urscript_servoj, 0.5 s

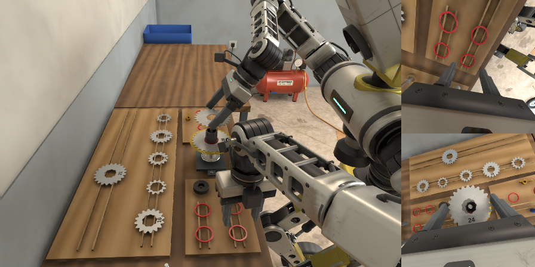R joints 132 29 -111 127 82 -70 95, 416 -66 175, 60 5 -80, 8 -100 0, 98. L joints 118 55 -114 126 103 -81 -9, 350 203 79, 0 0 -100, -97 -25 0, 55. Torso joints 295. Base. Camera 428 584 554, 2 -82 -57, -100 -4 1
servoj([2.3120, 0.5060, -1.9378, 2.2212, 1.4321, -1.2190, 1.6572]) # right
rq_move(28) # right
servoj([2.0654, 0.9610, -1.9894, 2.1957, 1.7925, -1.4106, -0.1553]) # left
rq_move(128) # left
set_torso([0.295])
set_base([0.000, 0.000, 0.0000])

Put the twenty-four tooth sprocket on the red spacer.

servoj([2.2514, 0.3727, -2.0010, 2.2203, 1.3367, -1.2768, 1.7407]) # right
rq_move(50) # right
set_base([0.000, 0.000, -0.0002])
